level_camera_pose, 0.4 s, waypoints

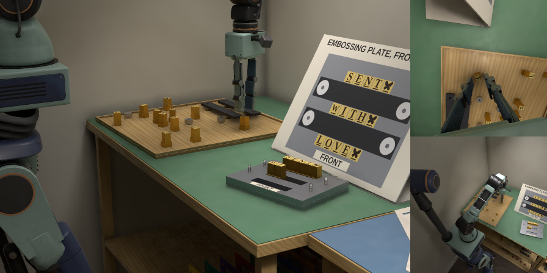R 96 416 1719, -1 100 -1, -63 -1 -78, 32. Base. Camera 498, 0 28 96, 100 2 0
R524604680499600499437499422032 B500500500

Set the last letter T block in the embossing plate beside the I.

R525613680500600500437499422032
